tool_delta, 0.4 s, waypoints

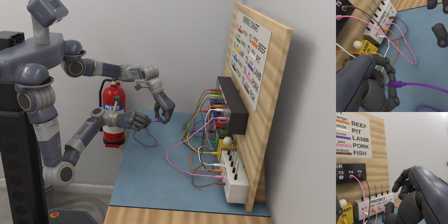R -34 592 1164, 93 37 -1, 26 -68 -68, 11, tips 18 28 106, 18 66 108, 6 44 75, -10 40 66, -22 39 60. L 16 641 1292, -3 100 2, -76 -3 64, 0, tips 17 -36 106, 24 -56 107, 7 -46 63, -10 -43 56, -22 -42 51. Base. Camera 786, 3 41 91, 100 -7 0

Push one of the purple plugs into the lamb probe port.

R501500500500501499501t500500500i500500500m500500500r500500500l500500500 L541440488500499535500t503485492i498514491m500501501r500501500l500500500 B500500500
